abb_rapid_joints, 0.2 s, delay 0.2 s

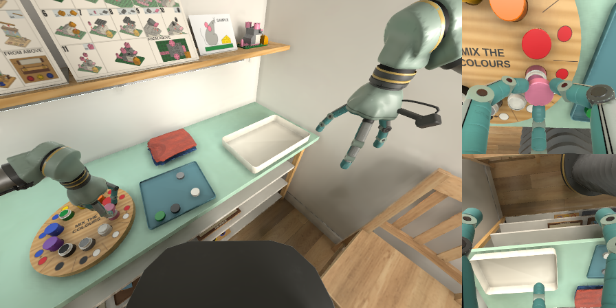R joints 110 57 -82 108 -125 141 91, 423 -305 1114, 0 0 -100, 0 100 0, 142, tips 0 -82 147, 71 41 147, -71 41 147. L joints 77 78 -88 115 -127 98 -14, 385 425 863, 0 0 -100, 93 -37 0, 31, tips 0 23 145, 20 -11 145, -21 -12 145. Torso joints 343. Base. Camera 107 0 1382, 72 -1 -69, -1 -100 0
T_ROB_R: MoveAbsJ [110.2,56.5,-81.9,108.4,-125.4,141.1,91.3], vmax, fine, tool0;
T_ROB_R: g_MoveTo 142.1;
T_ROB_R: Set_thumb [0.0,-81.8,146.7];
T_ROB_R: Set_index [70.7,40.8,146.7];
T_ROB_R: Set_middle [-70.7,40.8,146.7];
T_ROB_L: MoveAbsJ [77.0,77.8,-87.7,114.5,-126.6,97.5,-14.1], vmax, fine, tool0;
T_ROB_L: g_MoveTo 30.7;
T_ROB_L: Set_thumb [0.0,23.4,145.5];
T_ROB_L: Set_index [19.7,-11.4,145.0];
T_ROB_L: Set_middle [-20.6,-12.2,145.4];
Set_torso [343.3];
Set_base [0.0,0.0,0.0];

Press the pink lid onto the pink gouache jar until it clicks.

T_ROB_L: MoveAbsJ [76.9,78.4,-87.8,114.4,-127.0,97.7,-14.6], vmax, fine, tool0;
T_ROB_L: g_MoveTo 15.7;
T_ROB_L: Set_thumb [0.0,9.7,139.7];
T_ROB_L: Set_index [2.7,-1.9,136.5];
T_ROB_L: Set_middle [-2.6,-2.0,136.8];
